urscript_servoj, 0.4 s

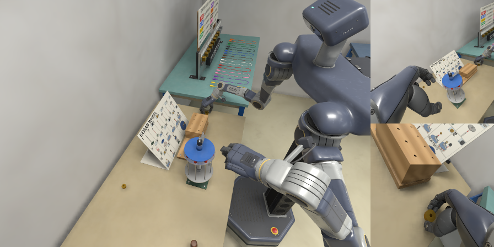R joints 86 25 -47 59 55 -63 -74, 392 -493 737, 1 0 -100, 97 26 0, 28, tips 15 25 125, 24 67 126, 6 67 125, -10 40 66, -21 39 60. L joints 90 71 -40 108 120 -96 -4, 333 291 1237, 0 -42 -91, -79 55 -25, 50, tips 14 -14 124, 24 -79 126, 6 -80 125, -10 -40 66, -21 -39 60. Torso joints 645. Base. Camera 460 648 1753, 6 -71 -71, -100 -5 -4
servoj([1.4990, 0.4390, -0.8116, 1.0373, 0.9576, -1.0992, -1.2922]) # right
rq_move(181) # right
set_thumb([0.015, 0.025, 0.125]) # right
set_index([0.024, 0.067, 0.126]) # right
set_middle([0.006, 0.067, 0.125]) # right
set_ring([-0.010, 0.040, 0.066]) # right
set_little([-0.021, 0.039, 0.060]) # right
servoj([1.5622, 1.2430, -0.7046, 1.8845, 2.0995, -1.6831, -0.0700]) # left
rq_move(121) # left
set_thumb([0.014, -0.014, 0.124]) # left
set_index([0.024, -0.079, 0.126]) # left
set_middle([0.006, -0.080, 0.125]) # left
set_ring([-0.010, -0.040, 0.066]) # left
set_little([-0.021, -0.039, 0.060]) # left
set_torso([0.645])
set_base([0.000, 0.000, 0.0000])

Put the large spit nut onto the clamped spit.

rq_move(226) # right
set_thumb([0.016, 0.035, 0.122]) # right
set_index([0.023, 0.063, 0.125]) # right
set_middle([0.006, 0.064, 0.124]) # right
set_ring([-0.010, 0.040, 0.064]) # right
set_little([-0.021, 0.039, 0.058]) # right
rq_move(122) # left
set_thumb([0.015, -0.014, 0.124]) # left
set_index([0.024, -0.080, 0.125]) # left
set_little([-0.021, -0.039, 0.059]) # left
set_base([0.000, 0.000, 0.0003])
